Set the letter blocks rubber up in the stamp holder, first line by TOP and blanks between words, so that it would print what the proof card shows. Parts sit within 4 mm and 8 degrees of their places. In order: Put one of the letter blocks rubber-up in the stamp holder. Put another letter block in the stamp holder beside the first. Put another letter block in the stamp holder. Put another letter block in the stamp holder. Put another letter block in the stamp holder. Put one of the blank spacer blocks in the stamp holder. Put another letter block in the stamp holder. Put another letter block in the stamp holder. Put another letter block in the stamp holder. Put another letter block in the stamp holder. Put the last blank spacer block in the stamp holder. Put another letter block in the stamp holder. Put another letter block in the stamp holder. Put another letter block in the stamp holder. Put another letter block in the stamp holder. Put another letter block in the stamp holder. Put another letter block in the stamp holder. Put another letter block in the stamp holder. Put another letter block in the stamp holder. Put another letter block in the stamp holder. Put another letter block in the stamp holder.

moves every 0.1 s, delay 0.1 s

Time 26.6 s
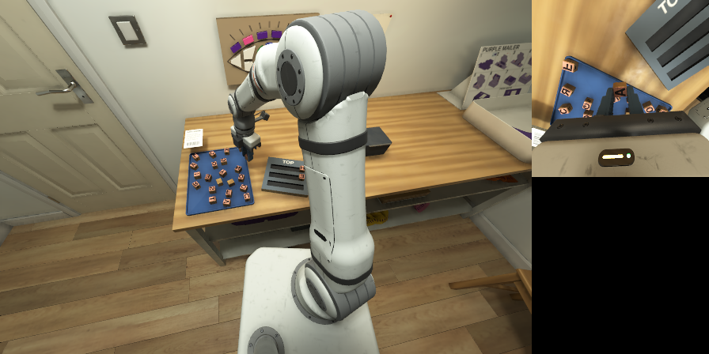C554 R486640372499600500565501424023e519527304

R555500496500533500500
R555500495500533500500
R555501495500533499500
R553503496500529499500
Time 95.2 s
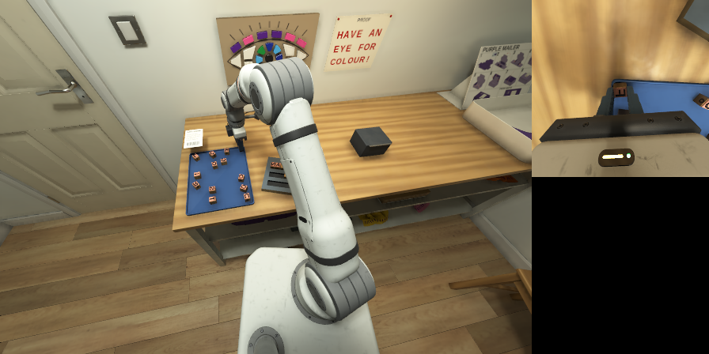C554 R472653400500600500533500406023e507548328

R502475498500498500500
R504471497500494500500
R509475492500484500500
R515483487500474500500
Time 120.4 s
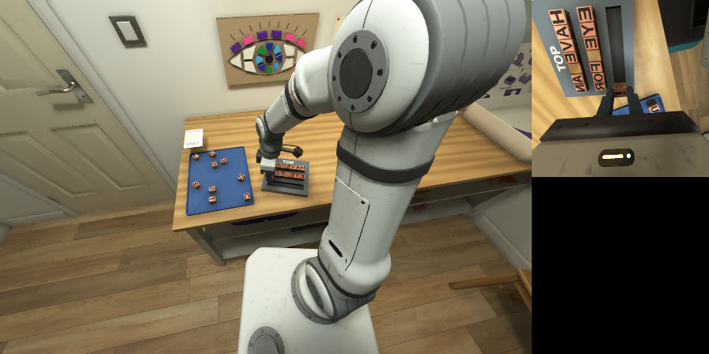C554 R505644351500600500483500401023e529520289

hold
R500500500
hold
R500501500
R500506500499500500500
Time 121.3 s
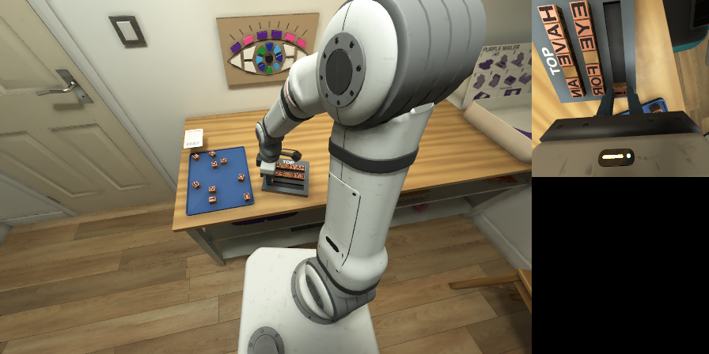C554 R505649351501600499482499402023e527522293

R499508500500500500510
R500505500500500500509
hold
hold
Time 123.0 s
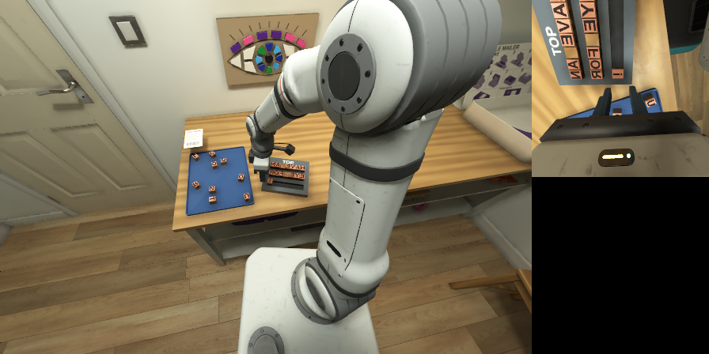C554 R496642351501600500493500400032e527521290

R455497498499481501500
R455499498500481501500
R455500498500481501500
R454500497500482501500
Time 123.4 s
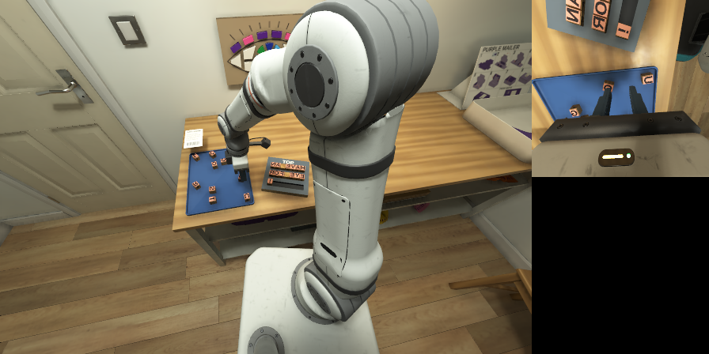C554 R478641350501600499521499402032e520522291

R454500498500482501500
R455500498500481501500
R455500498500481501500
R455500498500482501500
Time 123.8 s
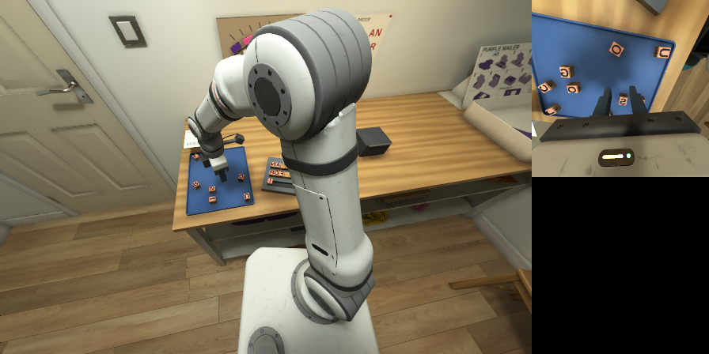C554 R458641349501600500547499412032e510526294

R455501498500482500500
R457504498500484500500
R461506498500487501500
R471508498500491501500
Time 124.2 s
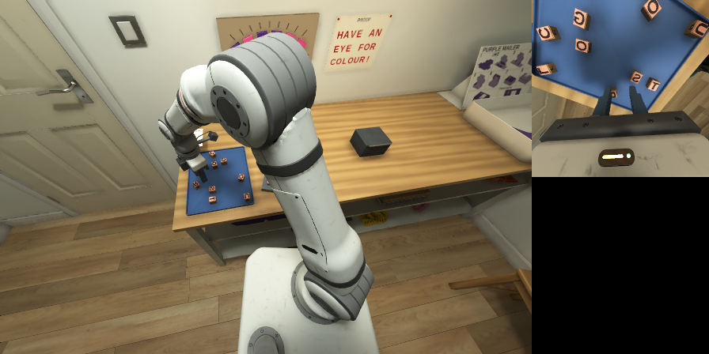C554 R440642348501600500567499426032e500531297

R481508499
R491507500
R497505500
R500503500
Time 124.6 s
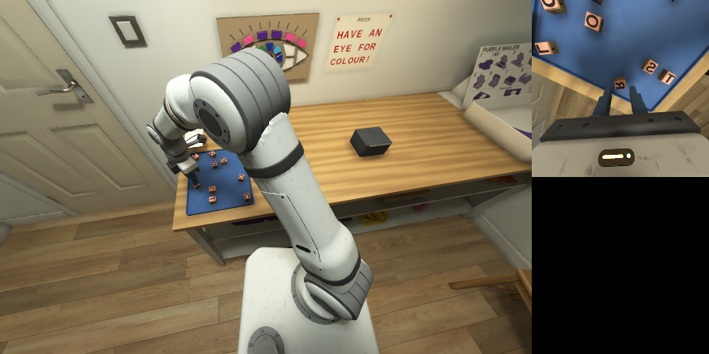C554 R433645348500600500571500430032e493535299

R500501500500499500500
hold
hold
R499509499500501501500
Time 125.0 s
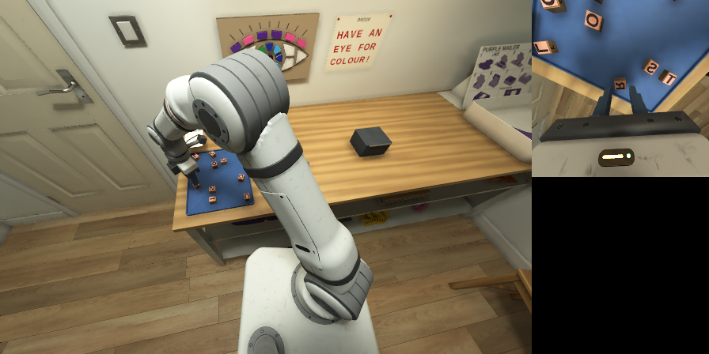C554 R433646348500600500572500431032e493536299

R499517499500502501500
R499520499
R500516500
R500509500
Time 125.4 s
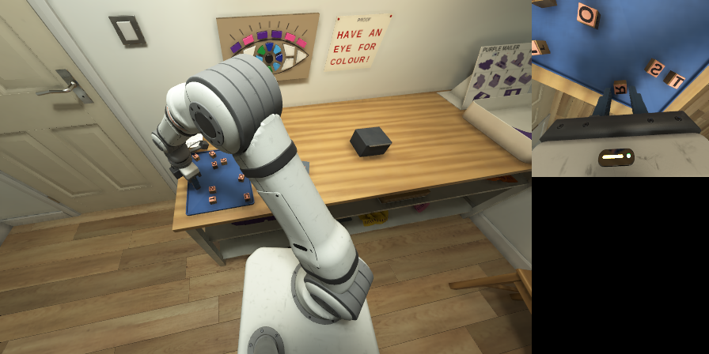C554 R432652347500600500571500429032e491537301

hold
hold
R500499499500500500468
hold
R500500500
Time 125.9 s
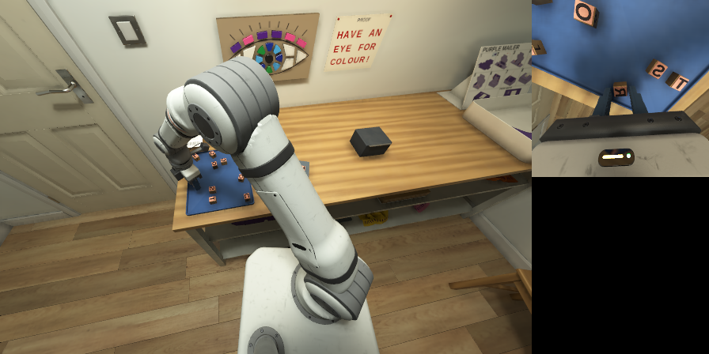C554 R432654347500600500571500429032e490538302

hold
hold
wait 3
R501493500
R501485500
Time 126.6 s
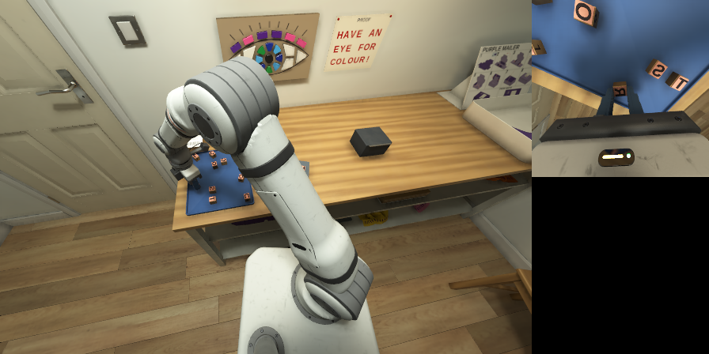C554 R432654347500600500571500429023e490538302

R503475500501497500500
R508471500500493499500
R520475500500484499500
R532482501500474500500
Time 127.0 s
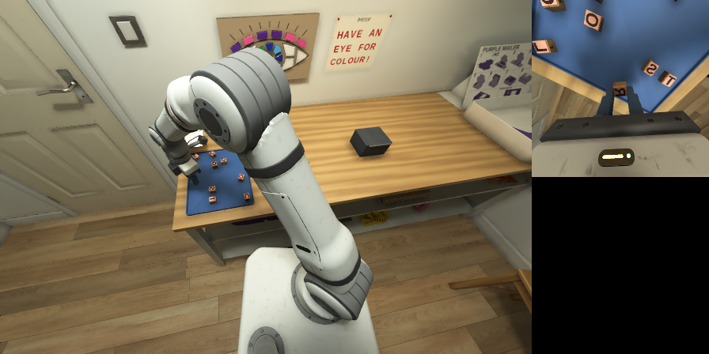C554 R434645347500600500574500433023e494535299

R541490502500466500500
R544496502500463500500
R545500501500462499500
R545500501500462499500
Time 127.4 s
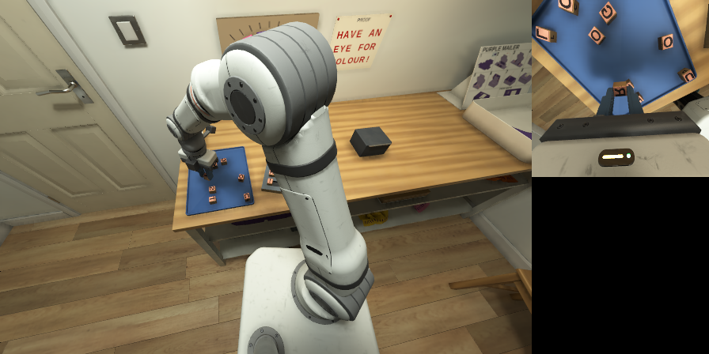C554 R449640348499600500596501472023e505528295

R545500501500462499500
R546500501500462499500
R546500501500462499500
R545500502500462499500
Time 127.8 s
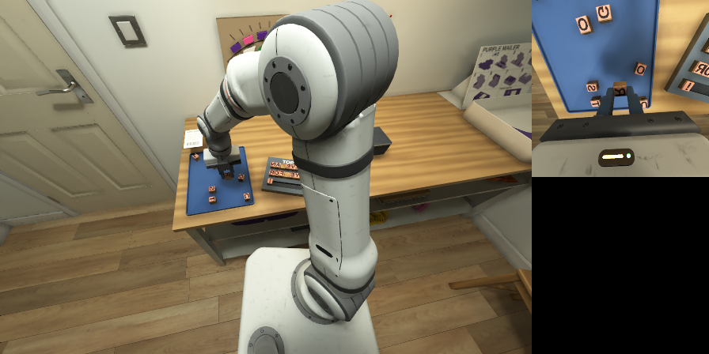C554 R469640348499600500596501527023e515524292

R545500502500461499500
R545500501500461499500
R546499501500462500500
R545500501500463499500
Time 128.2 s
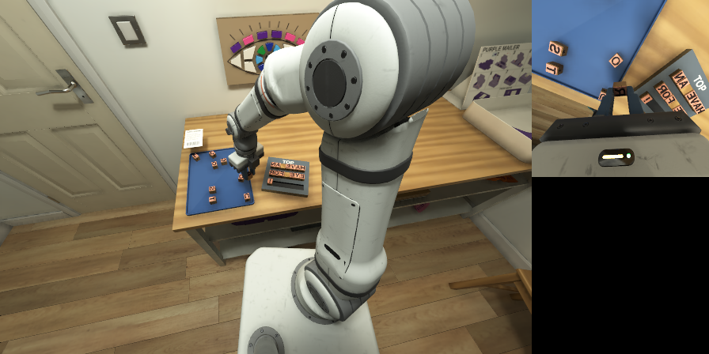C554 R488640349500600500567500574023e524521288

R543503501500467499500
R539506501500472499500
R529508501500482499500
R519509501500490499500
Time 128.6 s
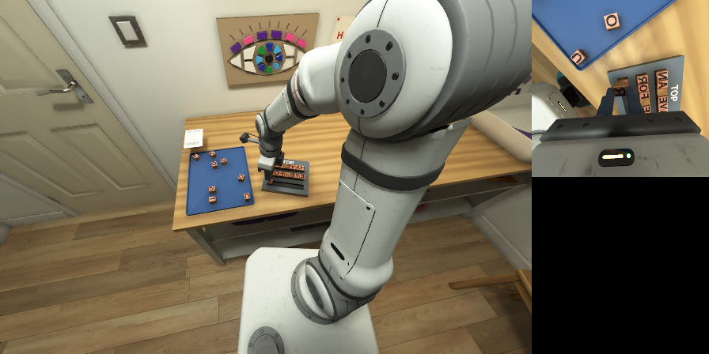C554 R506641350500600499526501597023e530519286

R509508500
R503506500
hold
hold
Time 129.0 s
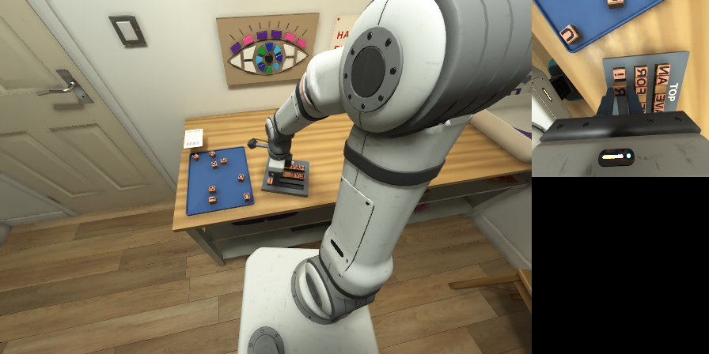C554 R511644350500600499517500599023e531520288

hold
R500506500
R500513500500501500500
R500515501
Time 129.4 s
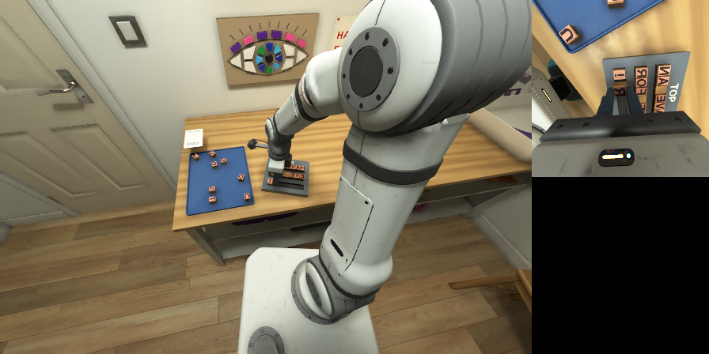C554 R511646350500600500517500599023e531520289

R499512500
R499510500
R499508500500500500510
R500505500500500500509
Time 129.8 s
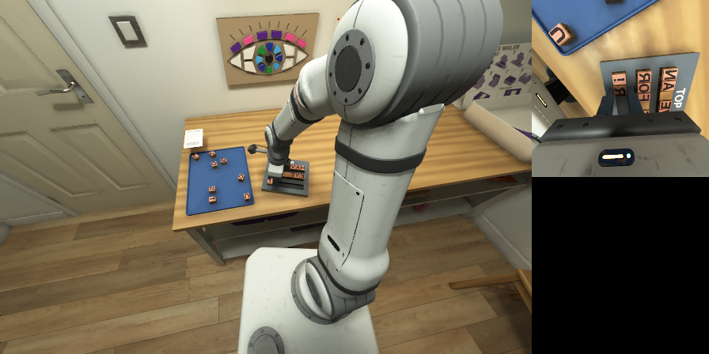C554 R511651350500600499518500598023e529521293

hold
hold
hold
hold
R500494500
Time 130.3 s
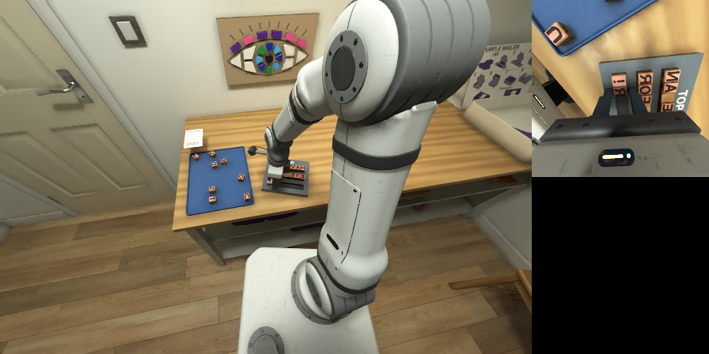C554 R511652350500600499518500598032e529522294

R499487500
R496480498500498500500
R492477495500495500500
R484479491500491500500
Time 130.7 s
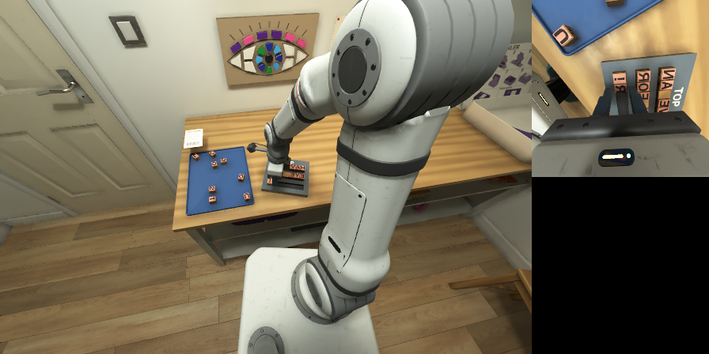C554 R510648349500600499517500599032e530520290

R476485487500487500500
R471493484500485500500
R470498483500485501500
R471500483500484501500
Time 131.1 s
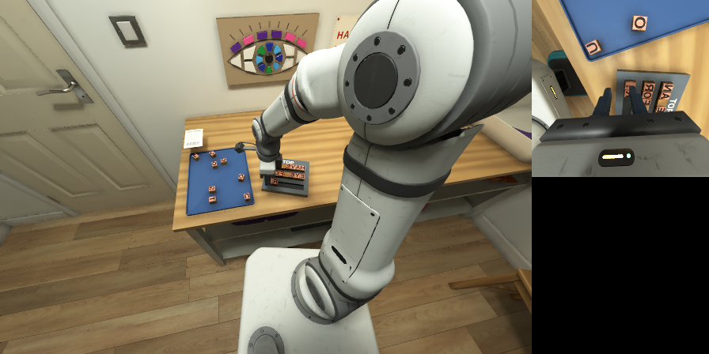C554 R501641344501600500500500600032e530519283

R471501484500484501500
R472503485500486500500
R474506486500489500500
R481508489500493501500
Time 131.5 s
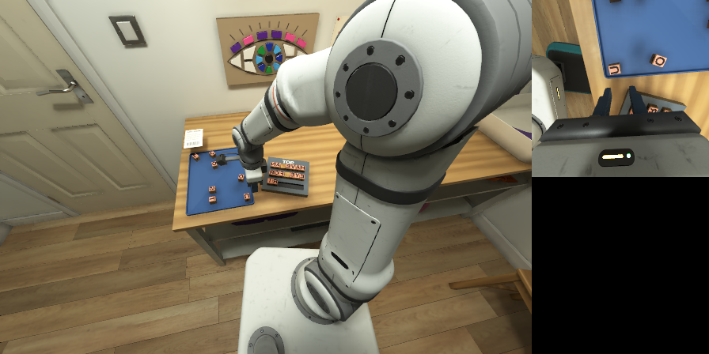C554 R489642338500600500478500597032e526519282

R488508493499496501500
R494507497
R497506499500500500500
hold
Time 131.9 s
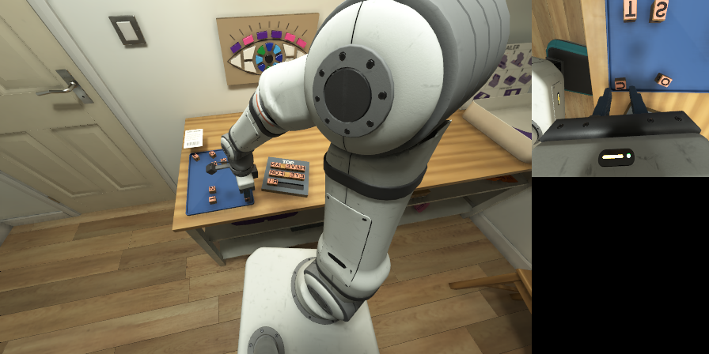C554 R483645334500600500471500596032e523520283

hold
hold
R502505501500501500500
R503510501
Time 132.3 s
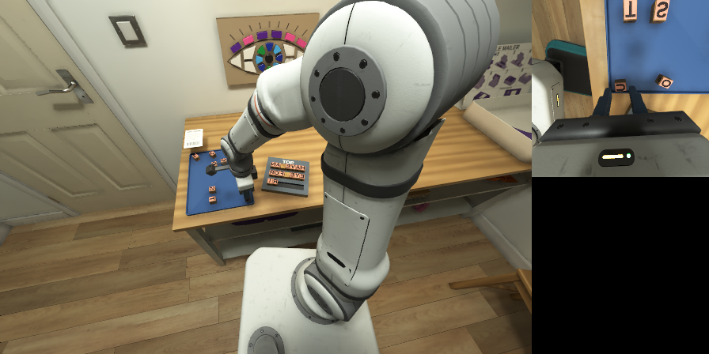C554 R483646334500600500471500596032e523520284

R503514500500501500500
R501514500
R500512500
R499509500
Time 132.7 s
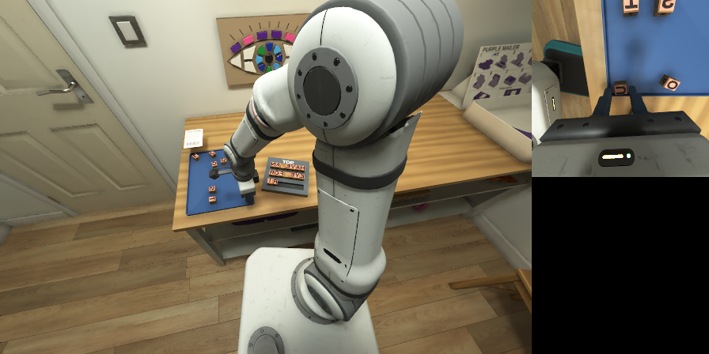C554 R484652335500600500472500596032e520521287

R500506499
R500502500
hold
R500499500500500500468
hold
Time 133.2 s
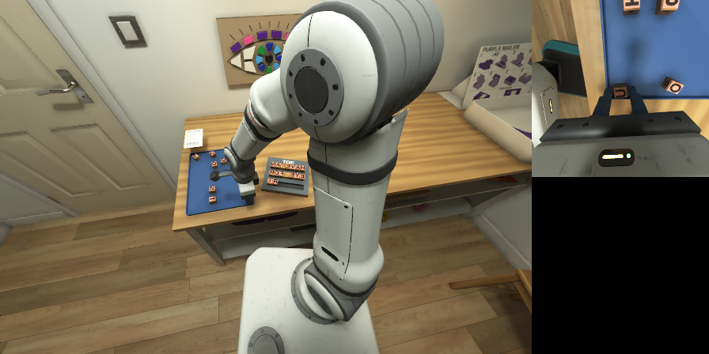C554 R484654334500600500472500596032e519522289

hold
hold
hold
hold
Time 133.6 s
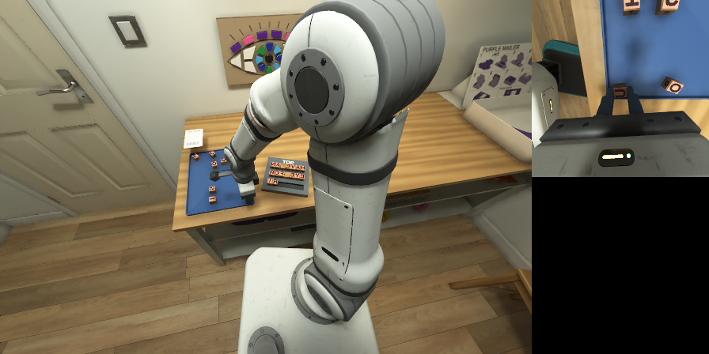C554 R484653334500600500472500596023e519522289

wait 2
R500493500
R500484500
R501476500500503500500
R502472501500507500500
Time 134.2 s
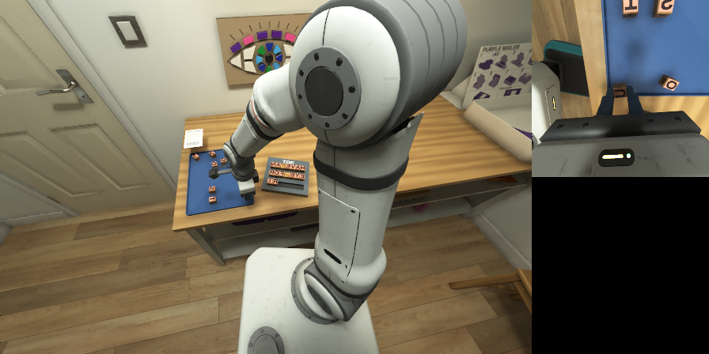C554 R484649334500600500473500596023e521521287

R505475503500517500500
R509482504500526500500
R510491505500533500500
R511497505500537500500
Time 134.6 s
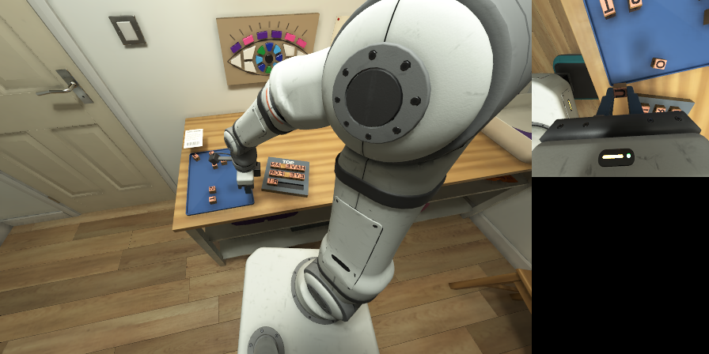C554 R486640336500600500501500600023e526519280

R511500505500538500500
R511500505500538500500
R511500505500538500500
R512500505500538500500
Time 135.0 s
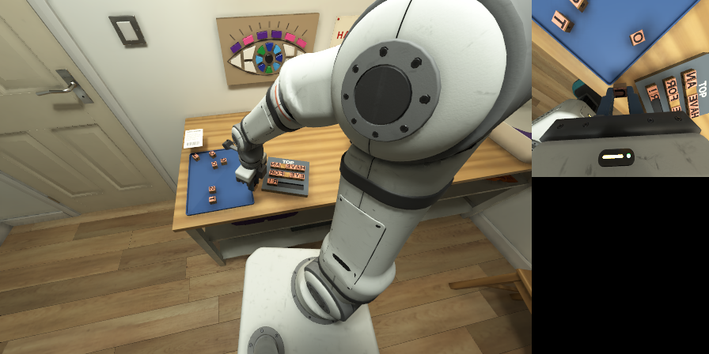C554 R491640338500600500554500584023e528518280

R512500505500538500500
R511500505500538500500
R511500505500538500500
R511500505500538500500
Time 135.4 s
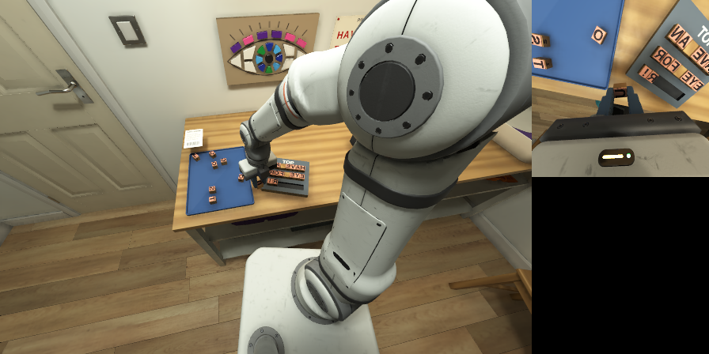C554 R496640340500600500590500543023e529518280

R512500505500538500500
R511500505500538500500
R511500505501538500500
R511500505501538500500
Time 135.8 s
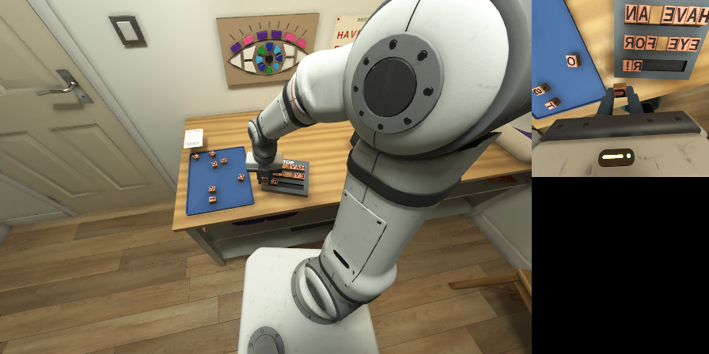C554 R500640342500600500599500488023e530518281

R512499505500538500500
R512499506500538500500
R511500506500538500500
R511500505500538500500
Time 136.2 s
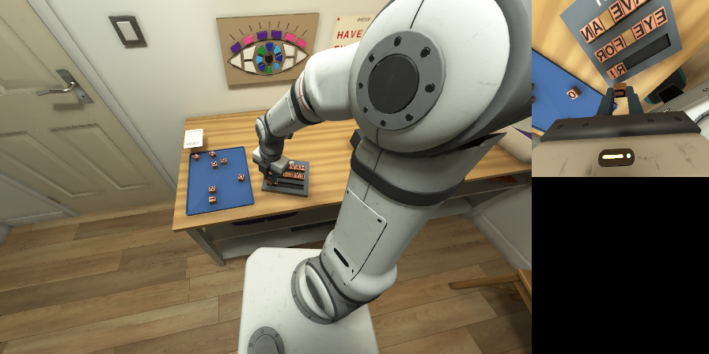C554 R505640345500600500578500437023e531518281

R511500505500539500500
R511500505501538500500
R511500505501538500500
R511500505500537500500
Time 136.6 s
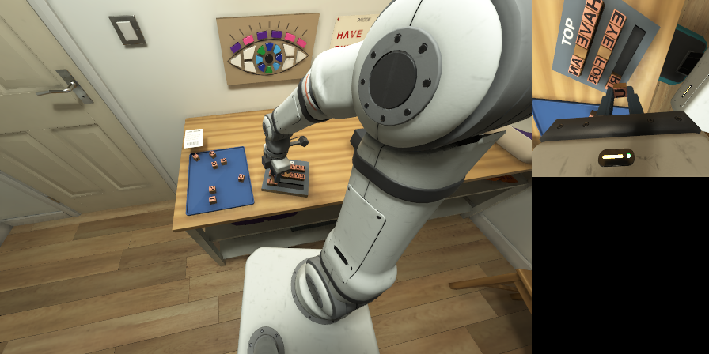C554 R510640347500600500532500405023e532518282

R511503505500533500500
R510506505500527500500
R507508503500518500500
R505508502500509500500
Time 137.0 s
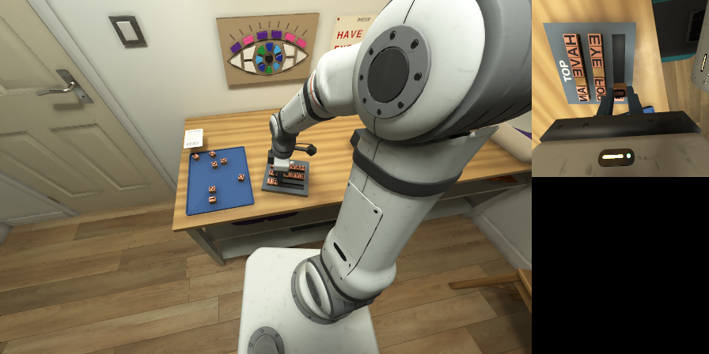C554 R514641349500600500488500401023e533519284

R502508501500503500500
R501506500500501500500
hold
hold
